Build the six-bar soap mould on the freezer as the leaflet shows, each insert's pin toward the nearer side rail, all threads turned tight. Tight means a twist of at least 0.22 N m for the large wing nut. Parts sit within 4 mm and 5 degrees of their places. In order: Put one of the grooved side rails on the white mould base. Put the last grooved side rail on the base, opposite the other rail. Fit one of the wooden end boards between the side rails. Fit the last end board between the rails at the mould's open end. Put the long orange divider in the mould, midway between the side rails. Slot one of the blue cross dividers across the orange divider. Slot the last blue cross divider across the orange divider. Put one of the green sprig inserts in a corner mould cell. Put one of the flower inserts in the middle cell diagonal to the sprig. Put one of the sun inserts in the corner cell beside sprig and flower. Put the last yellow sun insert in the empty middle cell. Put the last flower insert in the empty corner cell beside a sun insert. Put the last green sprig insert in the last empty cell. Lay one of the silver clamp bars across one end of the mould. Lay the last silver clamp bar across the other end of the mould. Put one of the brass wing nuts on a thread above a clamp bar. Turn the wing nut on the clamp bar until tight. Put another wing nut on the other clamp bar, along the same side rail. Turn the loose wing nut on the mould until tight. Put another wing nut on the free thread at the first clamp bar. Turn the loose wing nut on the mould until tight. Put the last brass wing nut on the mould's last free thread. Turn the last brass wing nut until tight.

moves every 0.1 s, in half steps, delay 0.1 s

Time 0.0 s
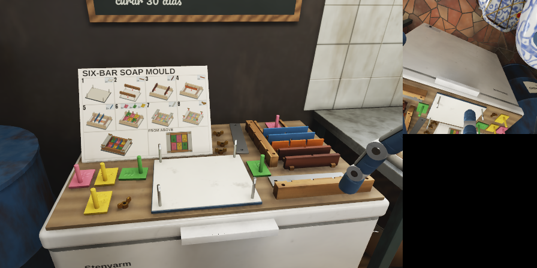C528 R550543290501600500400501496142t500418647i571541647m429541647e496482228

hold
R500494500
R500480500e500482500
R500464500e500464500
R500452500e500454500
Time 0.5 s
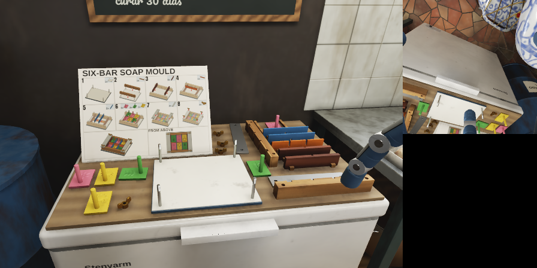C528 R550539290501600500400501496142t500418647i571541647m429541647e496479228

R500448500e500456500
R500452500e500456500
R500462500e500456500
R500476500e500462500
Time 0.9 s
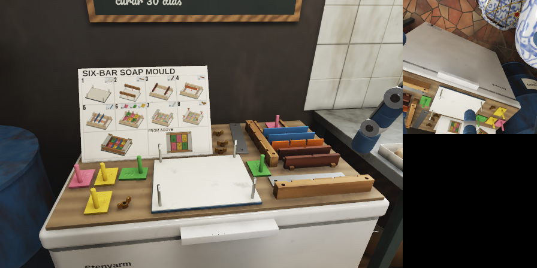C528 R550529290501600500400501496142t500418647i571541647m429541647e496469228

hold
R500498500
hold
hold
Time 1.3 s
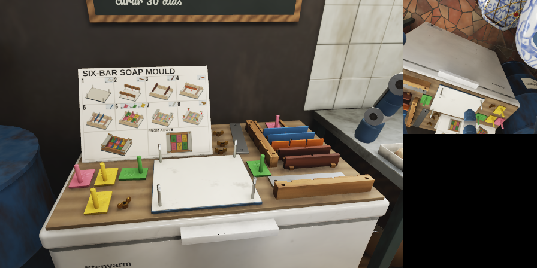C528 R550528290501600500400501496142t500418647i571541647m429541647e496467228

hold
B501499500
B504494501
B509487502
B515479503
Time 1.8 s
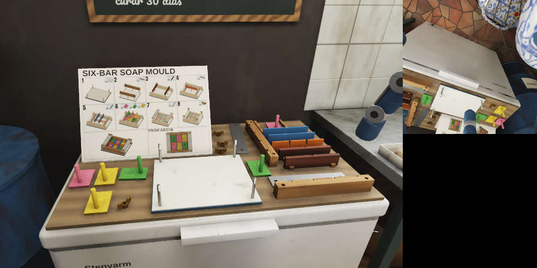C528 R552528292501600500400501495142t500418647i571541647m429541647e499467229

B521472504
B526466505
B530460506
B534454506
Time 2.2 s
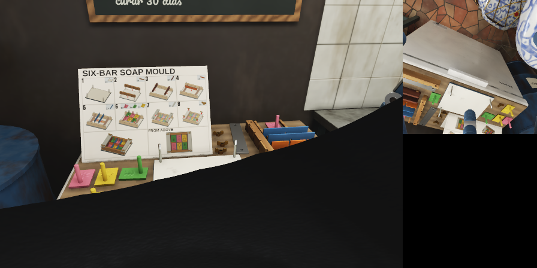C528 R565528304501600500400501494142t500418647i571541647m429541647e512467241

B537450507
B540447507
B541445508
B542443508
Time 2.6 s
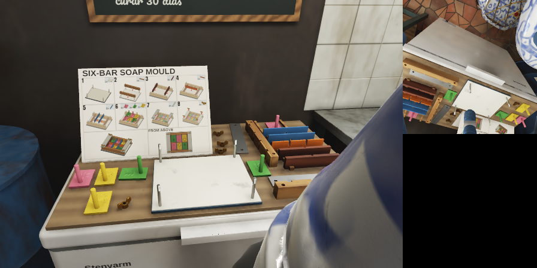C528 R585528323501600500400501492142t500418647i571541647m429541647e534467259

B543443508
B542445508
B540447508
B537450507
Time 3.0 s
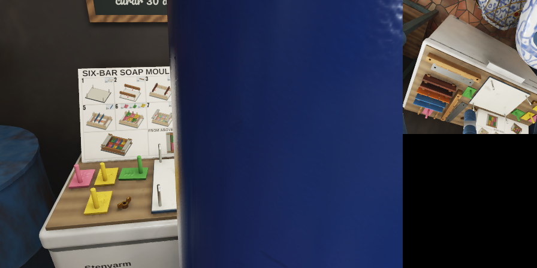C528 R606528344500600500401501489142t500418647i571541647m429541647e556467279

B534453506
B531458506
B527465505
B522472504
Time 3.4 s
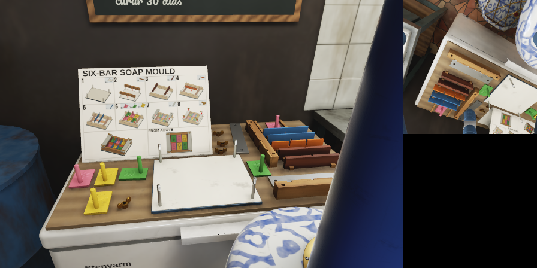C528 R622528361500600500401500488142t500418647i571541647m429541647e573467294

B516478503
B510485502
hold
hold
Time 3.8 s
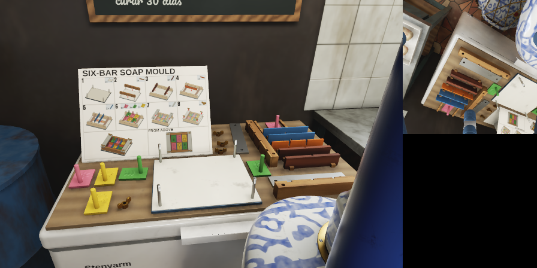C528 R627528367500600500401500487142t500418647i571541647m429541647e579467300

hold
hold
hold
hold
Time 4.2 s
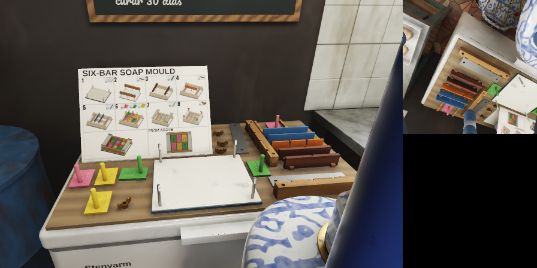C528 R627528366500600500401501487142t500418647i571541647m429541647e579467300

R497492501t500502500i499499500m501499500
R497488501500502500500t500507500i494497500m506497500
R496490502500506500500t500512500i490494500m510494500
R494494506500508500500t500511500i490495500m509495500
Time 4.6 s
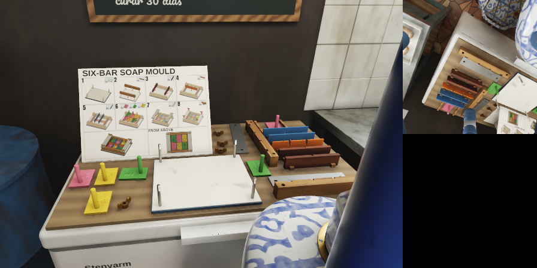C528 R626526366501600500401501489133t500426647i564537647m436537647e579467300

R490504508500510500500t500508499i491495499m509495499
R485514510500514500500t500506500i491495500m509495500
R480526514500520500500t500505500i491494500m509495500
R475538518500526500500t500506500i490494500m510494500
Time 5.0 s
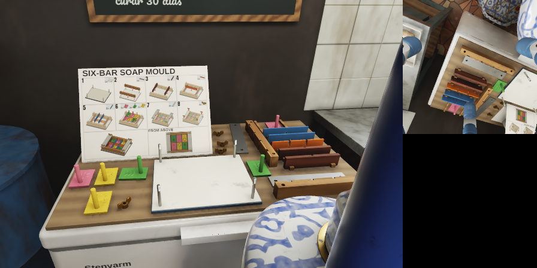C528 R623529369501600500400501500108t500436647i553530647m447531647e578466300

R470548522500530500500t500507500i490494500m510494500
R469552521500532500500t500508500i490494500m510494500
R468554523500534500500t500508500i490494500m510494500
R464558525502536501500t500508500i490494500m510494500
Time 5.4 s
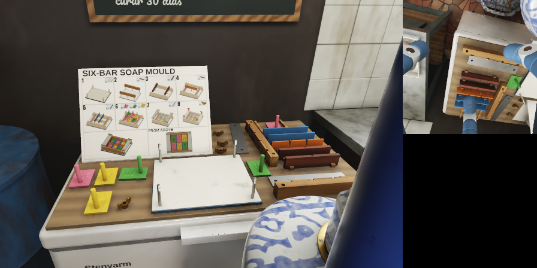C528 R617540373501600500403501523083t500445647i540523647m459523647e576465304

R463562527502538501500t500508500i489494500m510494500
R464562525500538500500t500508500i495498500m505497500
R463560527500538500500t500511500i495497500m505497500
R461560526502538501500t500512500
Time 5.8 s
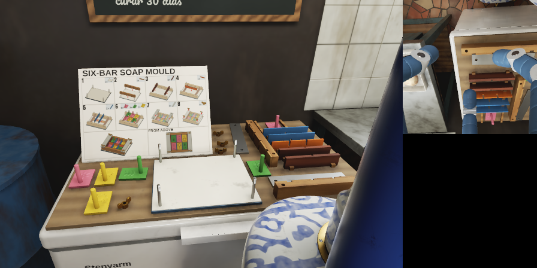C528 R609553379501600499413501550063t500456647i532519647m468518647e574464310

R461562526502538501500t500503500i495497499m505497499
R464562525502538501500t500512497i482490494m518490494
R463560527500538500500t500504500i501500500m501500500
R463560527500538500500t500510498i493496498m507496498
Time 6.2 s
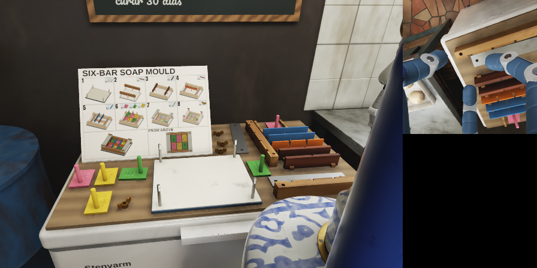C528 R601567384500600500431501572038t500468645i521512644m479512644e572463320

R461562526502538501500t500498501i509505502m492505502
R464562525503538499500
R464562525502538501500
R463560527502536501500i503502501
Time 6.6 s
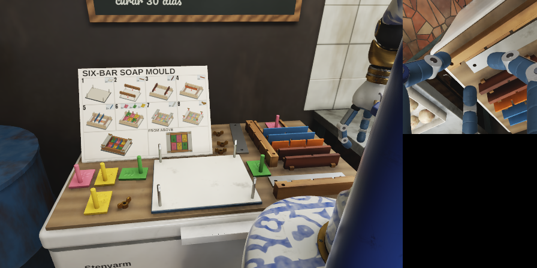C528 R593580389500600500454500589050t500467646i529516646m472516646e570464332

R462560524502536501500
R466556522500534500500
R471552520500528500500
R475548518502522501500
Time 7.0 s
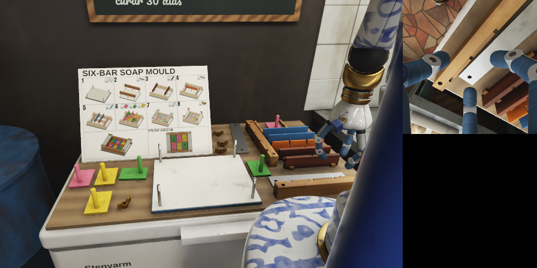C528 R586593394501600499477501597052t500466646i530517647m471517646e566467346

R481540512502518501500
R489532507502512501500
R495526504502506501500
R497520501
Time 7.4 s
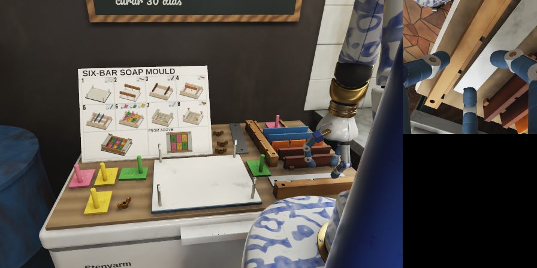C528 R583600396500600500486500599052t500466646i530517647m471517646e565470354

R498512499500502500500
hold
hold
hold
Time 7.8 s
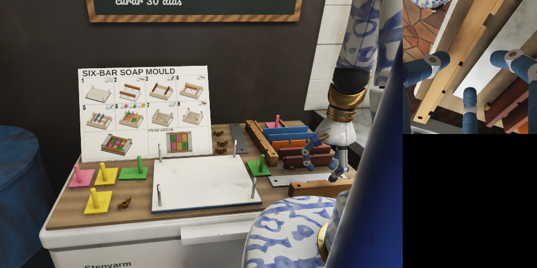C528 R583602396500600500487500599052t500466646i530517647m471517646e565470356

R514498499
R530498497
R544498494
R549504492503498499500
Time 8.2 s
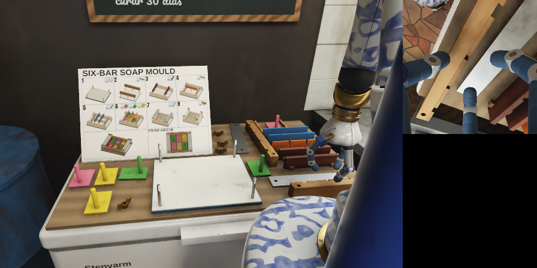C528 R588601395500600500487500599052t500466646i530517647m471517646e567470356

R536522494
R518538497t500502500i497498500m501499500
R503540502t500508500i493496500m506496500
R500534500t500511500i489494500m509494500
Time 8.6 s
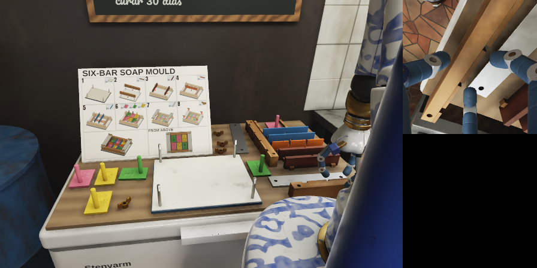C528 R593608395501600501486499599047t500469646i527516647m473516646e571473362

R498518499t500511500i490494500m510494500
Rt500502499i496498498m503499499
Rt500513493i485490490m514491491
Rt500524486i473482480m526483481
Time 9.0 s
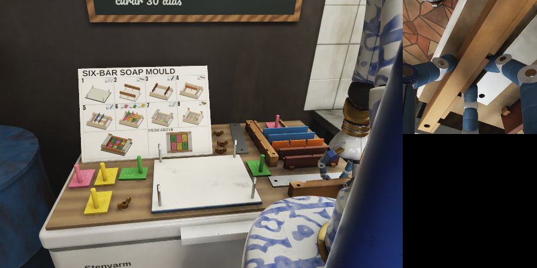C528 R593610395501600501486499599030t500475646i517512645m482512645e572475364

R501500498t500529483i472480478m528481478
Rt500530484i476481481m524482482
Rt500531483i483481485m517482486
Rm516481487
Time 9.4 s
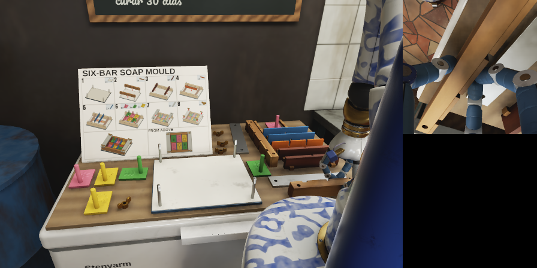C528 R593610394501600501486499599017t500475646i505511640m494511640e572475364

Ri483480484m516481486
hold
R500496500t500532482i484479483m515480485
R500490500
R500482500t500531483
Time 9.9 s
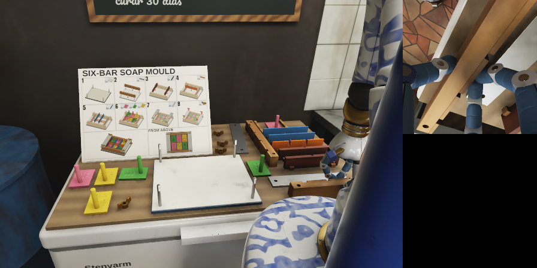C528 R593610394501600501486499599017t500475646i505511641m494511640e572474363

R500476500
R497472501i484478483m514479485
R493472500
R478472505
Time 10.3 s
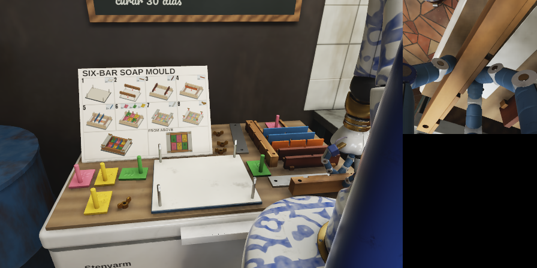C528 R593605395501600501486499599017t500475646i505511641m494511640e570472358

R458468512498500499500i485478483
R433468518
R410474521497500501500
R398480522497500501500t500532482i486478484m513479486
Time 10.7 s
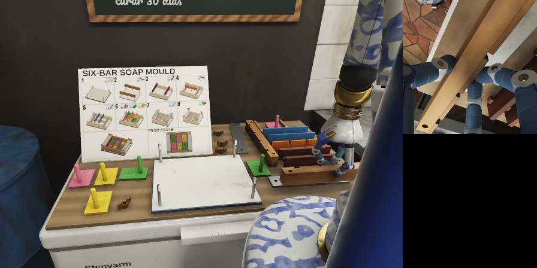C528 R582599398501600501486499599017t500475646i505510641m494510640e563469353

R389480522497500501500e454498486
R384478514497500501500
R382476506497500501500
R385476496i487478484m512478486
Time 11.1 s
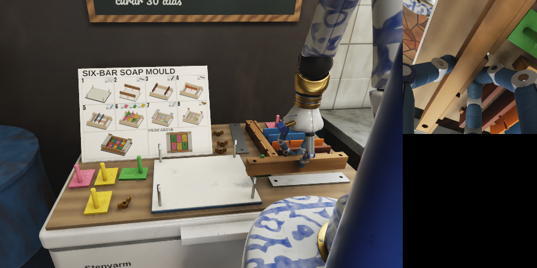C528 R558595401501600498486502599017t500475646i505510641m494510640e554469350

R386476487497500501500
R386476476
R389478468i488477485m511478487
R394478459497500501500
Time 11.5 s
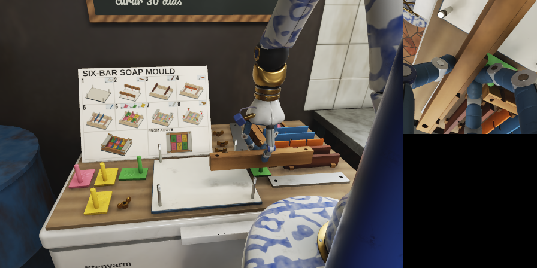C528 R534590398502600497487503599017t500475646i505510641m494510640e548468345

R398476452
R406480450
R420486451
R438496463496500502500i489477486m510478488
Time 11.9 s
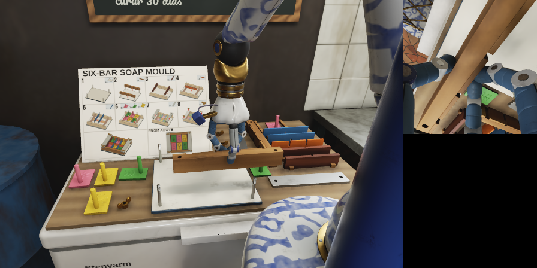C528 R512586388502600497487504599017t500475646i505510641m494510640e545468340

R461506476
R478512487
R491512492m509477488
R498510496
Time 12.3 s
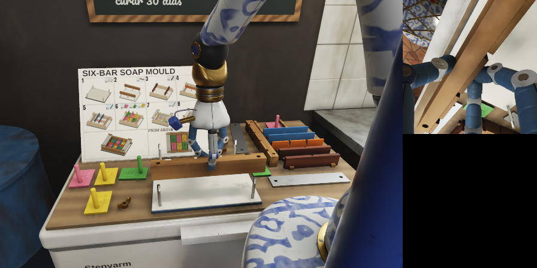C528 R504587383501600495487505599017t500475646i505510641m494510640e542469341

R500508500
R501506503i490476486m508477488
R502504501
hold
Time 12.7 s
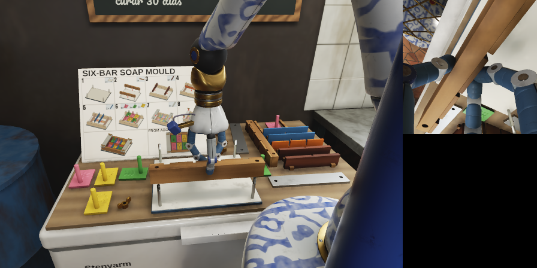C528 R504589384501600495487505599016t500474646i505510641m494510640e541470341

hold
Rt500533481i491476487m507477489
R500500500
hold
R500502500
R500506500503498499500
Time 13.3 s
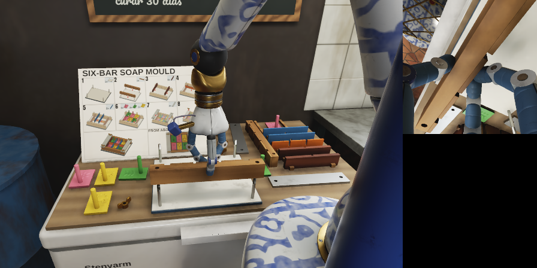C528 R504590383501600495487505599016t500474646i505510641m494509640e540470342

R500510500504498500500i493476487m506477489
R500512500
R502514501
R499516502
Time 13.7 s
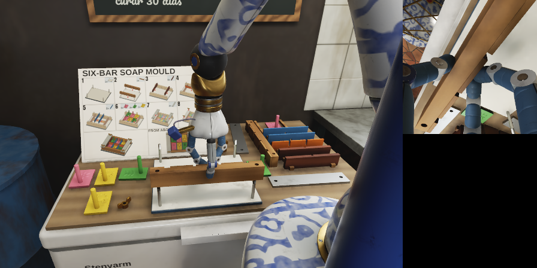C528 R504592384501600497486503599016t500474646i505509641m494509640e539470342

R500516500i493476488m505477490
R500518500
R500516500
Ri494475488m504476490
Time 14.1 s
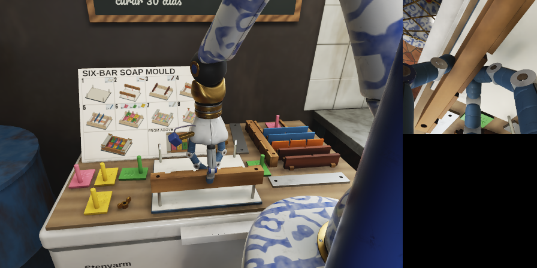C528 R504596384501600497486503599016t500474646i505509641m494509640e537472344

hold
hold
R502508501
R502518501e484508504
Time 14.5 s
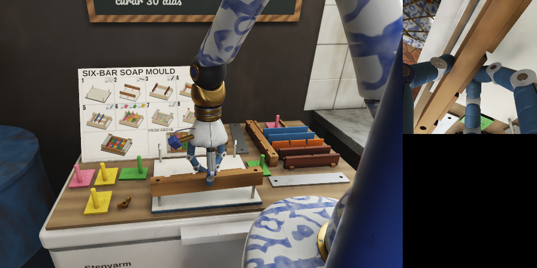C528 R504597384501600497486503599016t500473646i506509641m494509640e536472344

R502530501
R501542498t500533482i481484482m518485483
R501552498
R501550498
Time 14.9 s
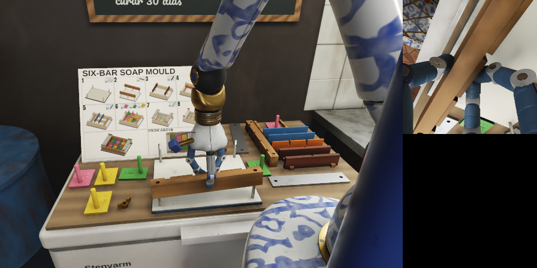C528 R504602384501600497486503599016t500473646i505509640m494509640e532475347

R500528500t500532483
R500512500
hold
R500500500
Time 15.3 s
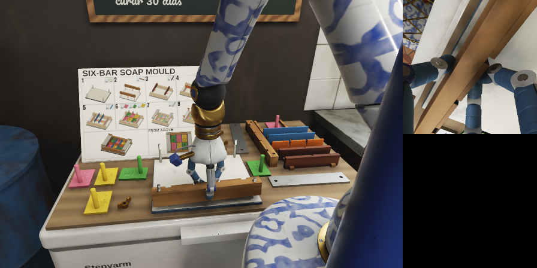C528 R504608384501600497486503599016t500474646i505510640m494510640e530477349

hold
hold
R500502500500500504500
R501504498499500509500
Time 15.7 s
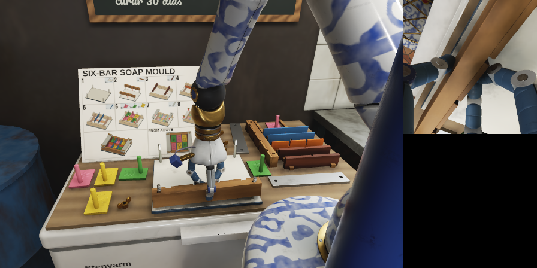C528 R504608384501600497485503599016t500474646i504510640m494510640e530477350

R501506498m518483484
R500508500
R500508500
R500504500
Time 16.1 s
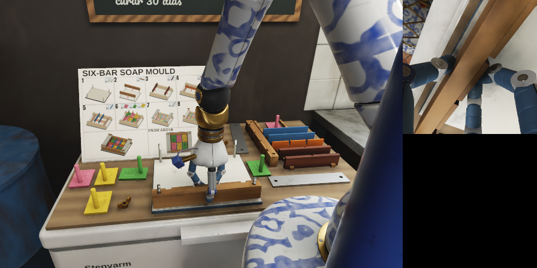C528 R504610384497600497485503599016t500474646i505510640m494510640e531477352

R500502500
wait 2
Rt500517493i490490492m510491493
Rt500501500i499500500m501500500
R502500501t500499500i501500500m499500500
Rt500499500i501501500m499501500
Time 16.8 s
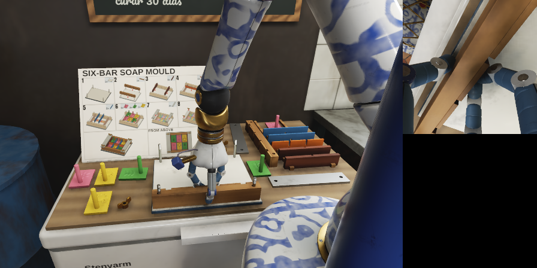C528 R504610384497600497485503599019t500473646i506511641m493511641e531477352

Rt500499500i501500500m499500500
R501498498t500498500i502501500m498501500
R501486498t500496499i503501500m497501500
R500470500
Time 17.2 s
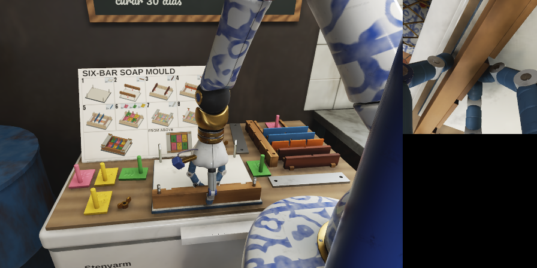C528 R505609384497600497485503599024t500470646i508512641m491512641e531477351

R500456500t500499500i505501501m495502501
R502448501i510503503m491503503
R506444506500496500500t500498501i515504504m486504504
R511446516500488500500i514504504m487503504
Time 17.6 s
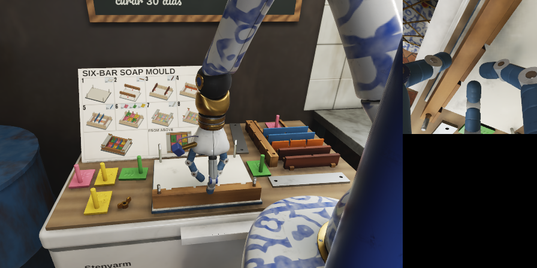C528 R505599384497600497484503599037t500468646i518515644m482515643e537472345

R526460542502474501500i510502503m490502503
R541480564502460501500i506501501
R556494585503446499500m497501501
R565498598503438499500i502500500
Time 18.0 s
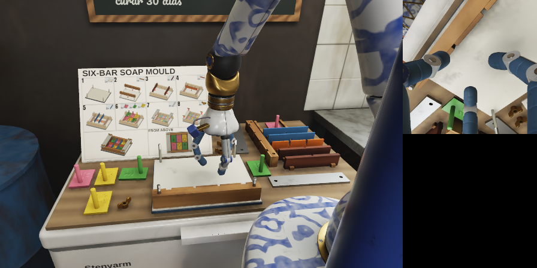C528 R513593396497600497458502591050t500466647i528517646m472517646e542472349

R571498603504434500500m498500500
R572500604504432500500m499500500
R571500606504432500500
R570500605504432500500
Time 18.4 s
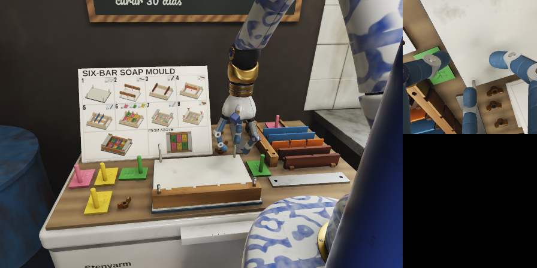C528 R528593418498600498420500560051t500466647i529517646m471517646e548476362

R571498603505432499500
R571498603505432499500
R567500601504434498500
R563504594503438499500
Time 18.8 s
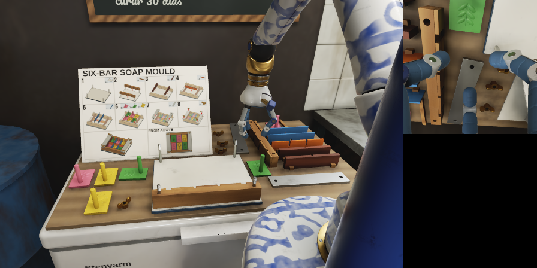C528 R542593438499600499402500520051t500466647i529517646m471517646e554481372

R551516575503452499500
R536530552504466500500
R517536529503480499500
R507534511503492499500
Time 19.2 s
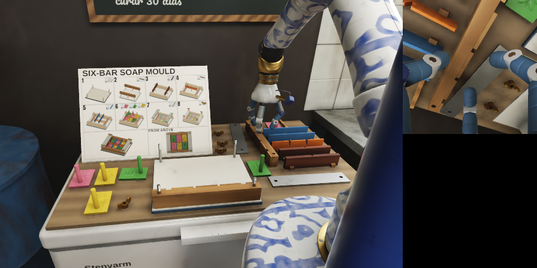C528 R552599452500600500401500487051t500466647i529517646m471517646e561492384

R499520502
R498506499
hold
hold
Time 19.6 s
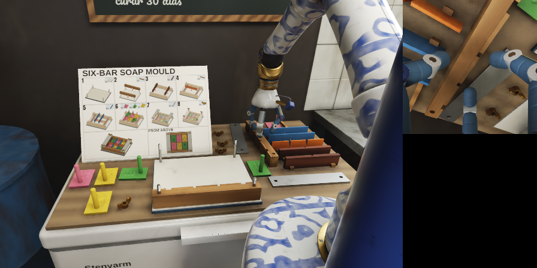C528 R552601453500600501401500486051t500466647i529517646m471517646e561493385

R497508501
R496518500
R496532500
R496540500t500503500i498499500m502499500
